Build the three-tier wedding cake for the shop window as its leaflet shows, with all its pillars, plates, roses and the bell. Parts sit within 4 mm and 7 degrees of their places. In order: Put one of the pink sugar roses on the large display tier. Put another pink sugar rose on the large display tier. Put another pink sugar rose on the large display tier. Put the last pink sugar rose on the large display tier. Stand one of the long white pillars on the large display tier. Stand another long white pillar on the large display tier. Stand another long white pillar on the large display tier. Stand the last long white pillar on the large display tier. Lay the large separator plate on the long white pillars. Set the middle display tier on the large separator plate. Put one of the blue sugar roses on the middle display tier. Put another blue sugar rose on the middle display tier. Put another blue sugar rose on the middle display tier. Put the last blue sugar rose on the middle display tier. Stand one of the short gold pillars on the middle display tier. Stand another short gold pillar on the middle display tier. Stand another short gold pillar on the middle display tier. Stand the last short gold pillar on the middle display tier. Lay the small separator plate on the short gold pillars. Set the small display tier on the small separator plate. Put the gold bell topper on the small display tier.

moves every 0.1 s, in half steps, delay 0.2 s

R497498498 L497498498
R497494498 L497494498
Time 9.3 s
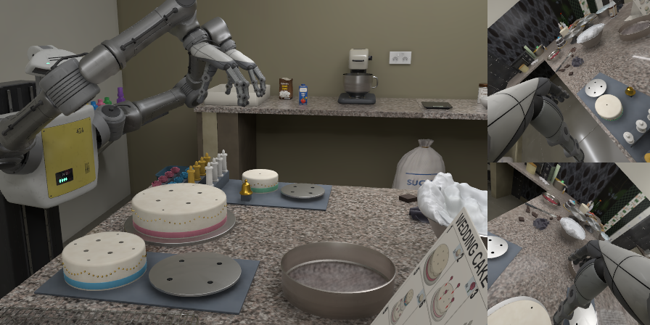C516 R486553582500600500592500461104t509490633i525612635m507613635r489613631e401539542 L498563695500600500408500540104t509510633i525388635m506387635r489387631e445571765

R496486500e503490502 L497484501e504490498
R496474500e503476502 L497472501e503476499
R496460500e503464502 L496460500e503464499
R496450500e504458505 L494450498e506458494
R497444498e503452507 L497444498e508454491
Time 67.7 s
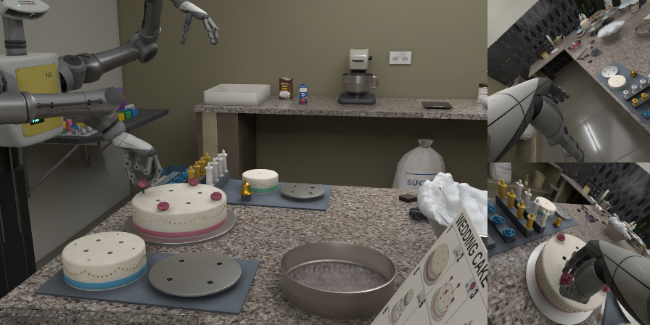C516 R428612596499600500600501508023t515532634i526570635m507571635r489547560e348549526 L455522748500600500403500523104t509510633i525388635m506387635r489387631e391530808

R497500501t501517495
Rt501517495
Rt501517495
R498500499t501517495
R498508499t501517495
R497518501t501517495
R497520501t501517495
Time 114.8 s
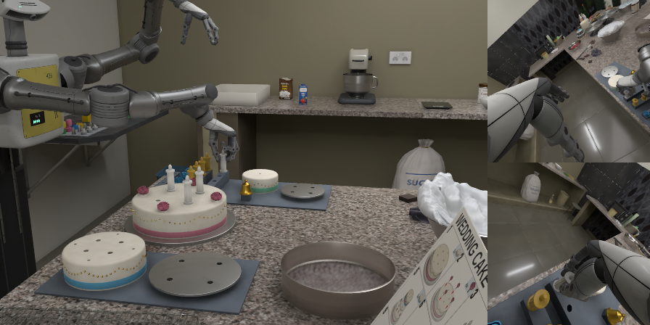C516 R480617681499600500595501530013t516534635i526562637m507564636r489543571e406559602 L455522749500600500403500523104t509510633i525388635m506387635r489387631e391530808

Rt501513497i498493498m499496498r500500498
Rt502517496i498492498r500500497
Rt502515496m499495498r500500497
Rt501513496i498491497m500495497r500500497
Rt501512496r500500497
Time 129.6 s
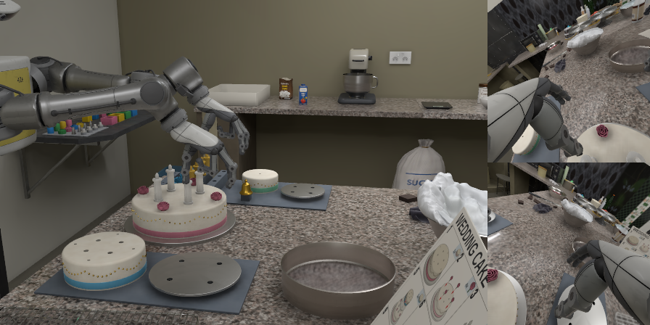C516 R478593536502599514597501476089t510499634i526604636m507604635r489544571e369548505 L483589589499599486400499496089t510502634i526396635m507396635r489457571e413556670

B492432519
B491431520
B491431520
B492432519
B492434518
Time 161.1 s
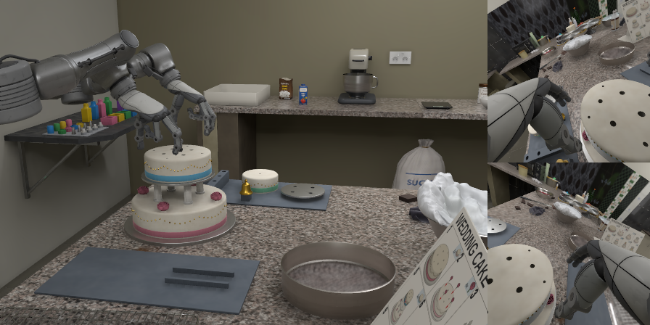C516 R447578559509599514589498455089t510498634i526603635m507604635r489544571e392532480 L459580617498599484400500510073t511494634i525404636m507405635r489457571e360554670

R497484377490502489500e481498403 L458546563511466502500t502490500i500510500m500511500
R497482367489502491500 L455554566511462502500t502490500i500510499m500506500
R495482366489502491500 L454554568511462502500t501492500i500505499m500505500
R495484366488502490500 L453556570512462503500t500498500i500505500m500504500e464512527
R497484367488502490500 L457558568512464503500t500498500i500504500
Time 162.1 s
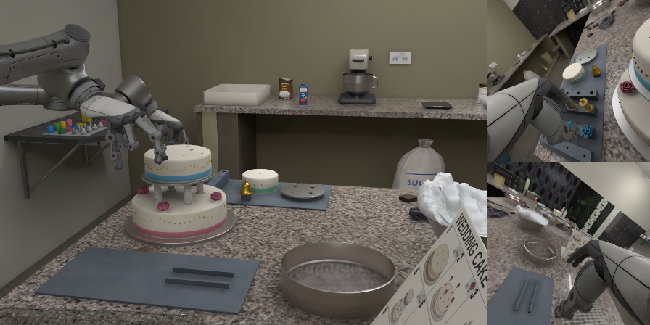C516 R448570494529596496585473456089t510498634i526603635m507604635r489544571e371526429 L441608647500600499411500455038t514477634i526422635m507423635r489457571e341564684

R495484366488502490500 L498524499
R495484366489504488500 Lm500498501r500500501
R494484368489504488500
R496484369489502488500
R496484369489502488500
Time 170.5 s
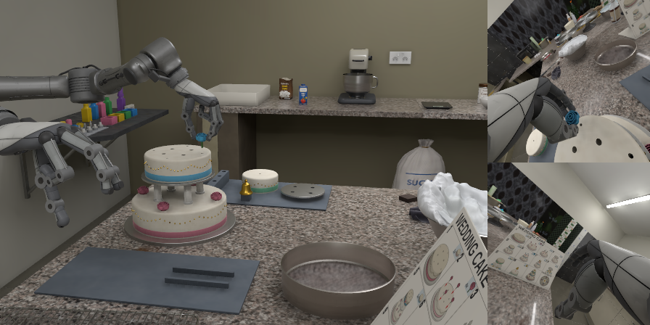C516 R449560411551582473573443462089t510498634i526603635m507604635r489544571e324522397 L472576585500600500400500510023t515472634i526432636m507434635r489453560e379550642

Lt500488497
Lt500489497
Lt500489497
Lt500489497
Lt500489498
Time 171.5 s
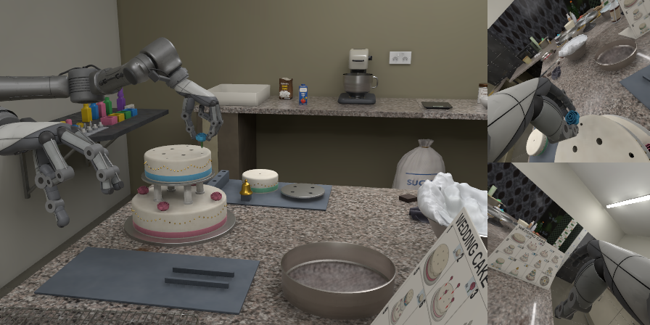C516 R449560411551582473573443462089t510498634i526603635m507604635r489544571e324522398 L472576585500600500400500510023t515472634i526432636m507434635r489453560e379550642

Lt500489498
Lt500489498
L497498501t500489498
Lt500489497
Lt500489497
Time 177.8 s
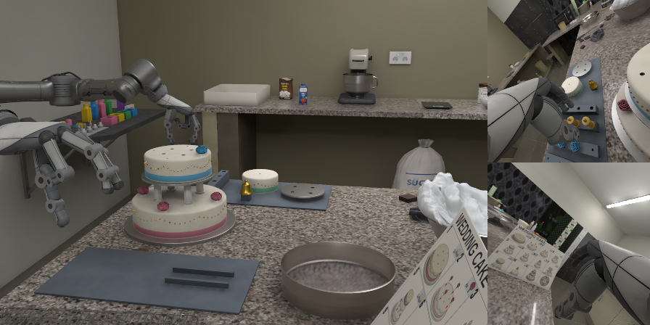C516 R449560411551582474573443462089t510498634i526603635m507604635r489544571e324523398 L449596649501600499407500464042t514478634i526420636m507421635r489456571e344559683

L482566543500490500500
L490554522
L495538508
L496520502
L497508501
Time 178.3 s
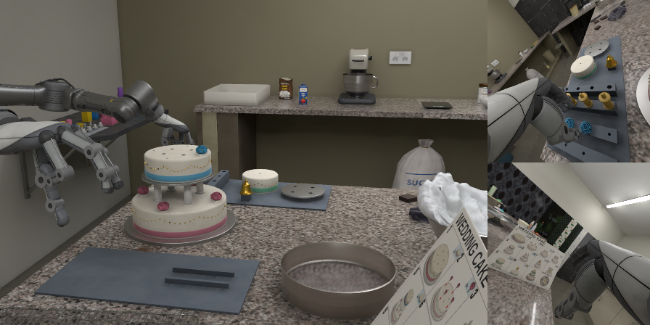C516 R449560411551582473573443462089t510498634i526603635m507604635r489544571e324523398 L444612662500600499410500455042t514478634i526420636m507421635r489456571e337564686

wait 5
L498498499
hold
L498498499
hold
hold
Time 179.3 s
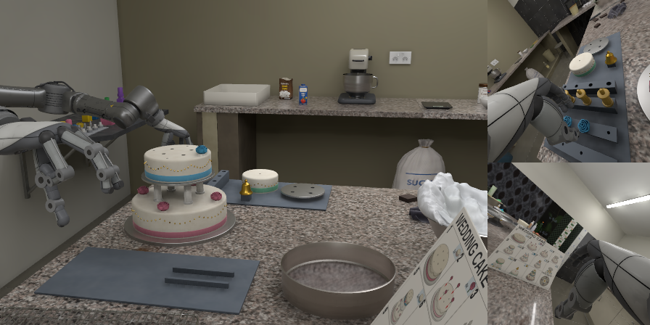C516 R449560411551582473573443462089t510498634i526603635m507604635r489544571e324523398 L444614662501600499410500455042t514478634i526420636m507421635r489456571e337565686

L497514501
L497532498500498500500
L497546498
L497550498
L496546500
L497534501500500500500
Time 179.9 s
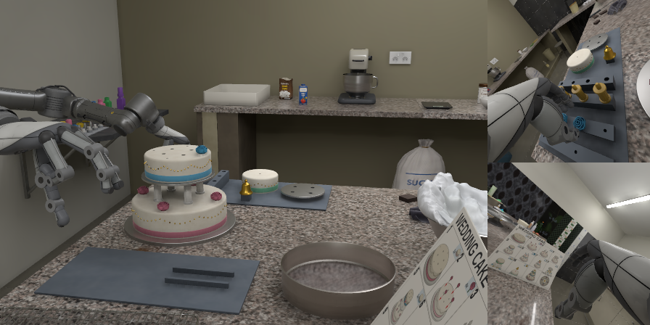C516 R449560411551582473573443462089t510498634i526603635m507604635r489544571e324523398 L444623661500600499411500455042t514478634i526420636m507421635r489456571e337570685

L497524501
L497516501
hold
hold
hold
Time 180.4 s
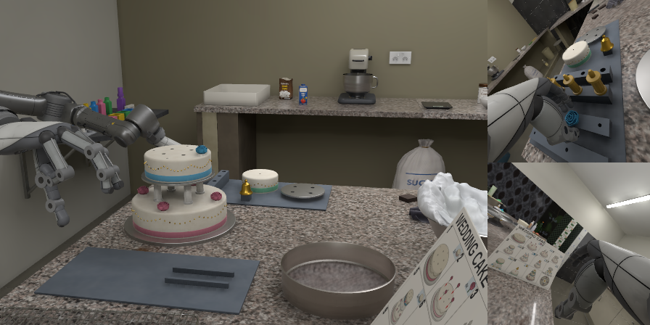C516 R449560411551582473573443462089t510498634i526603635m507604635r489544571e324523398 L444629661500600499411500455042t514478634i526420636m507421635r489456571e337573684

Lt501496500i500504500m500504500
Lt501495500i500506500m500505500
Lt501495500i500506500m500505500
Lt501495500i500506500m500505500
Lt501495500i500506500m500505500
Lt501495500i500506500m500505500
Lt500500499i499502500m500505500
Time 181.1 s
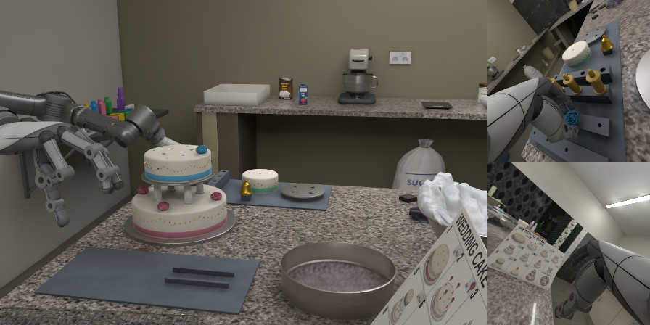C516 R449560411551582473573443462089t510498634i526603635m507604635r489544571e324523398 L444629661500600499411500455028t515472634i526428636m507427635r489456571e337573684

Lt500498499i499503499m500501499
Lt501491498i499505499m500503499r500500499
Lt502484497i499507498m500505498r500500497
Lt502483496i499508498m500506498
Lt501484496i499509497m500507497r500500497
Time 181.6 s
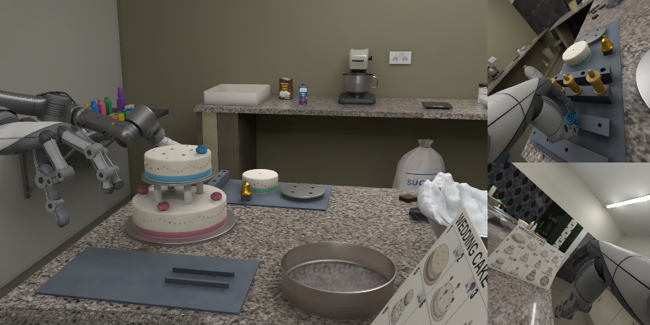C516 R449560411551582473573443462089t510498634i526603635m507604635r489544571e324523398 L444629661500600499411500455024t515471634i526430636m507430635r489456570e337573684

Lt501484496i499510497m499508497r500500497
Lt501483495r500500497
Lt501483495r500499497
L499494502t501482495i498510497r500499497
L497484501t501482495r500499497
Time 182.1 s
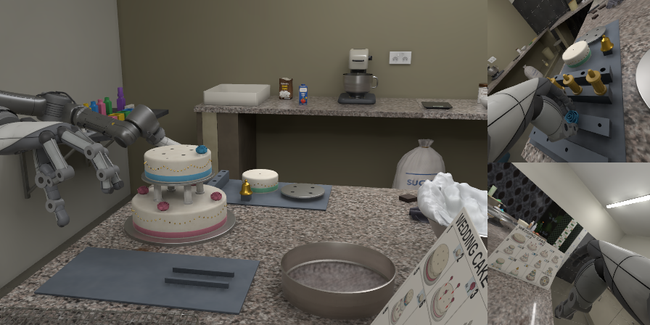C516 R449560411551582473573443462089t510498634i526603635m507604635r489544571e324523398 L444629661500600499411500455022t515470634i527431636m506432635r489456565e337573684

L497462501t501482495r500499497e508474503
L498438499t501482495
L500414496t501482495r500499498
L502398485500502500500t501482495r500499499
L508394465500508500500t501482495
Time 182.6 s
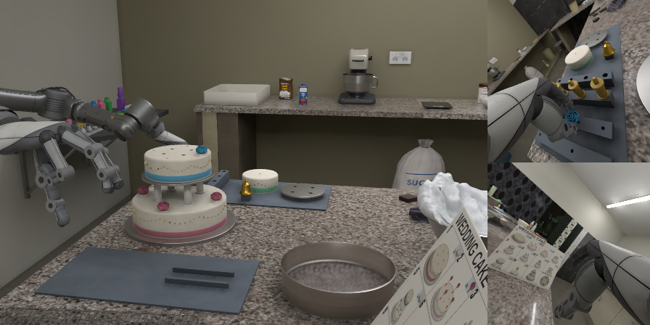C516 R449560411551582473573443462089t510498634i526603635m507604635r489544571e324523398 L444620661500600500411500455022t515469634i527431636m506432635r489454561e338567685

L514404438501514503500t501482495
L520414416501516503500t501482495
L525420405500518500500t501482495
L525422402500520500500t501482495e561472456
L522422402500520500500t501482495e561466453
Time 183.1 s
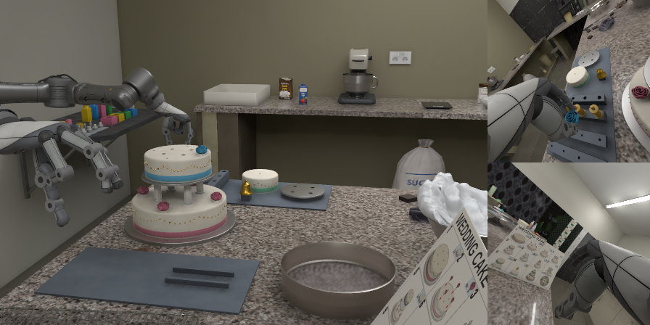C516 R449560411551582473573443462089t510498634i526603635m507604635r489544571e325523398 L448596647500600500407500463022t515470634i527431636m506432635r489454560e348558680

L522422405500520500500t501482495m501506498
L522426405500520500500t501482495
L522438410498520499500t501482495i497511497
L519454417498518499500t501482495
L517478433500514500500t501482495
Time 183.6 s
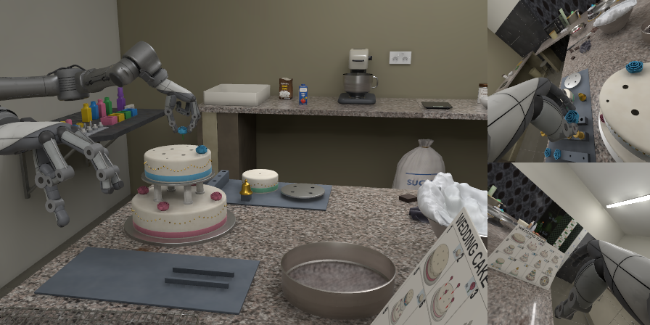C516 R449560411551582473573443462089t510498634i526603635m507604635r489544571e324523398 L455576621500600501402500481022t515470634i527431636m507431635r489454560e362550668

L513504446500510500500t501482495
L506520464498508499500t501482495
L502522482t501482495
L499512494t501482495
L498504499t500482495
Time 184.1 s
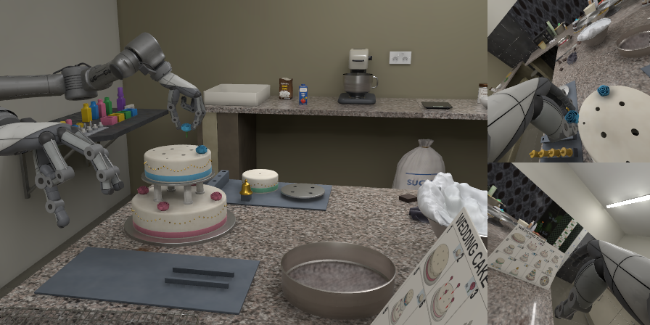C516 R449560411551582474573443462089t510498634i526603635m507604635r489544571e324523398 L459575606499600500400499491022t515470634i526431636m507431635r489453560e368551660

Lt500482495
Lt500482495
Lt500482495
Lt500482495
Lt500482495
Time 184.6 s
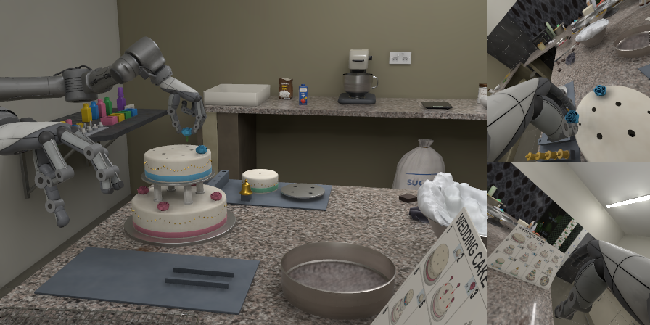C516 R449560411551582473573443462089t510498634i526603635m507604635r489544571e324523397 L459576606500600500400500491022t515470634i526431636m507431635r489453560e368552660

L497498505t500482495
Lt500482495
Lt500482495
Lt500482495
Lt500482495
Lt500482495
Lt500482495
Lt500482495
Lt500482495
Lt500482495
Lt500482495
Lt500482495
L496500502t500482495
L497506505500502500500t500482495
L496512507t500482495
L497516505t500482495
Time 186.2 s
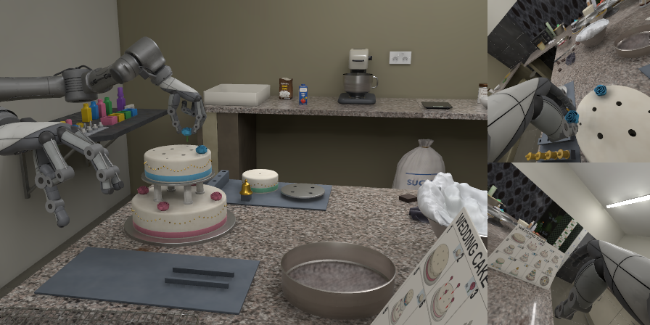C516 R449560411551582474573443462089t510498634i526603635m507604635r489544571e324523398 L459577606500600500400500492022t515470634i526431636m507431635r489453560e368552661

L496516502t500482495
L497512501t500482495
L497508501t500482495
Lt500482495
Lt500482495
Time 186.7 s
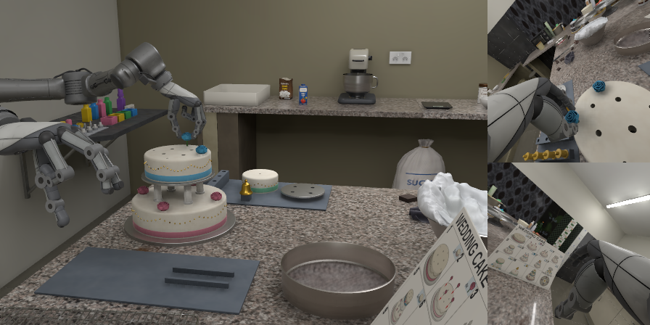C516 R449560411551582474573443462089t510498634i526603635m507604635r489544571e324523398 L459580607500600500400500492022t515470634i526431636m507431635r489453560e367554661

L498498503t499482495
Lt499482495
L498500503t499482495
L496508502t499482495
L496516502t499482495e501504498
L496520502t499482495
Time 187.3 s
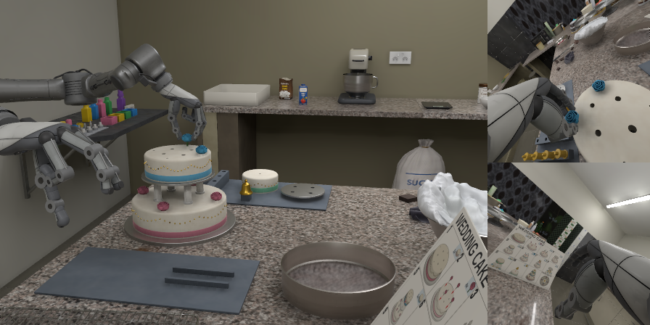C516 R449560411551582474573443462089t510498634i526603635m507604635r489544571e324523398 L459582607500600500400500492022t515470634i526431636m507431635r489453560e367555661

L498516503t499482495
Lt499482495
L499504502t499483495i498511497
Lt499482495
Lt499482495
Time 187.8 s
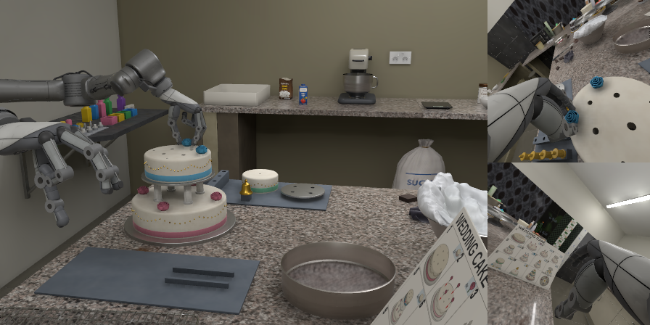C516 R449560411551582474573443462089t510498634i526603635m507604635r489544571e324522397 L459584607500600500400500492022t515470634i526431636m507432635r489453560e367556662

Lt499487497i499508498m500505499
Lt500495499i500503499m500502499
Lt500501500i500499500m500499500
hold
L496502502i499499500m500499500
Lt500500499i499498500m500499500
Lt500502500i500496500m500497500
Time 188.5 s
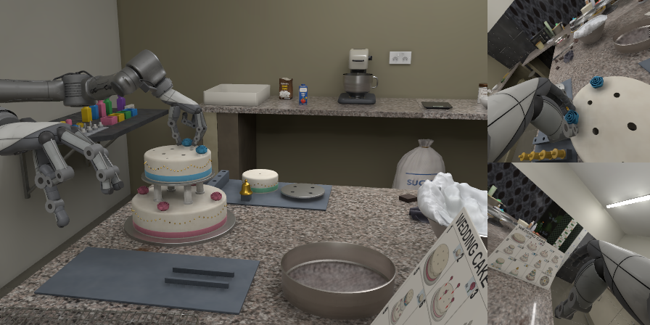C516 R449560411551582474573443462089t510498634i526603635m507604635r489544571e324522398 L459585607500600500400500492025t515472634i526430636m507430635r489453560e367556662

Lt499506500i500491500m500492500r500501503
Lt499506500i500490500m500492500r500501506
Lt499503500m500495500
Li499495499r500501506
Lt500499500r500501505
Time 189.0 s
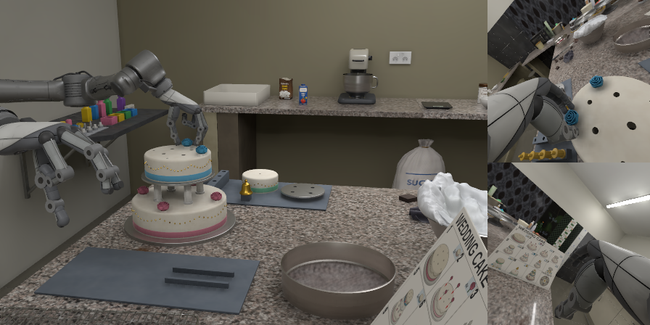C516 R449560411551582474573443462089t510498634i526603635m507604635r489544571e324522398 L459585607500600500400500492039t514477634i526421636m507422635r489455564e367556662

Lt500499500i499500500r500502504
Li500503500
Lt500499500i501504501r500501501
Lt500499500r500500501
Lt500499500
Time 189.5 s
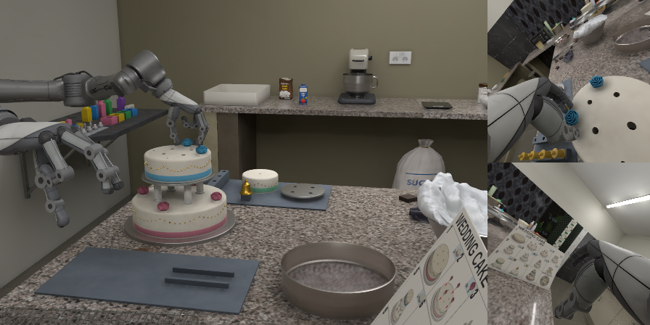C516 R449560411551582473573443462089t510498634i526603635m507604635r489544571e324522397 L459585607500600500400500492040t514477634i525420635m507422635r489457571e367556662

L499498502i500501500
L497486501
L496470502
L496446507
L496434514500498500500
L493444533500496500500
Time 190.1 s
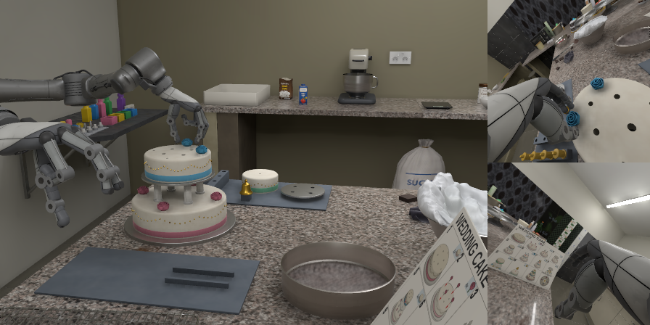C516 R449560411551582473573443462089t510498634i526603635m507604635r489544571e324522398 L459581607500600500400500492038t514476634i526422636m507422635r489457571e367553662

L488472556500492500500
L485510583500486500500
L482538602500482500500e457514549
L480556618500482500500e448518555
L478562624500482500500
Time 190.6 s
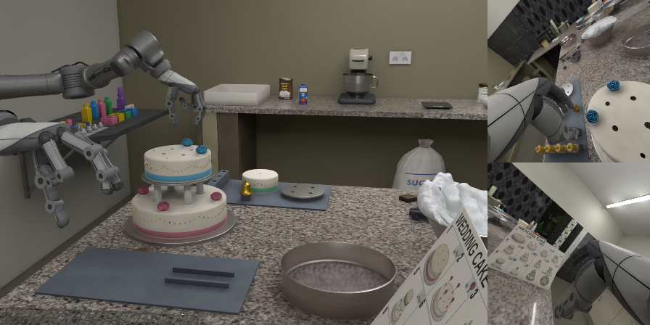C516 R449560411551582474573443462089t510498634i526603635m507604635r489544571e324522397 L457575620500600500401500485038t514476634i526422636m507422635r489457571e361551669

L478564624500480500500
L478564621500480500500
L478564621500480500500
L478566621501480498500
L480566610501482498500e460514526
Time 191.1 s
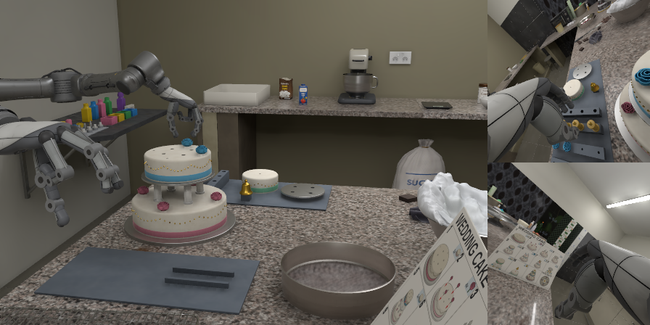C516 R449560411551582474573443462089t510498634i526603635m507604635r489544571e324523398 L451591651500600500405500468038t514476634i526422636m507422635r489457571e345557682

L483566591500484500500
L489566562500490500500
L492562535503494499500
L495548516
L497528505
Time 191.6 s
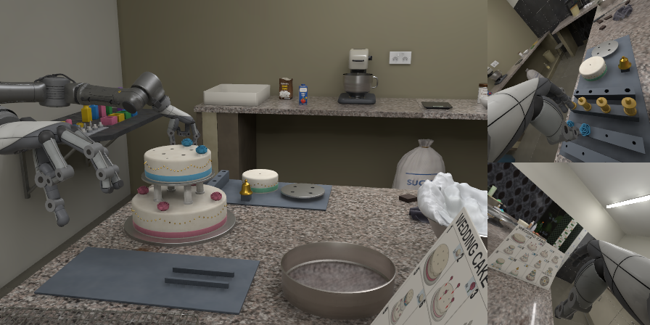C516 R449560411551582473573443462089t510498634i526603635m507604635r489544571e324523398 L447609674500600499410499456038t514476634i526422636m507422635r489457571e337562687

L497512501
hold
hold
hold
hold
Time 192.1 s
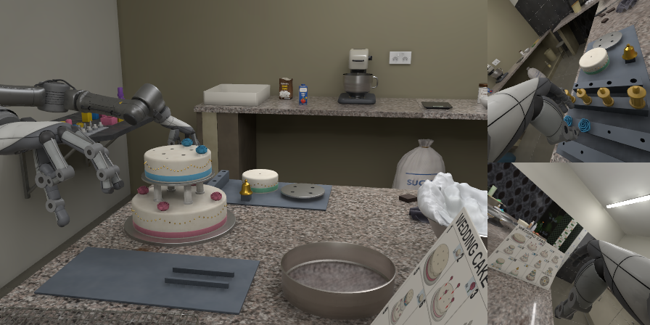C516 R449560411551582473573443462089t510498634i526603635m507604635r489544571e324523398 L447614675500600501411500455038t514476634i526422636m507422635r489457571e336564687

L498498499
L499498497
L499498497
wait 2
L498514499
L497532498497498501500
L497546498
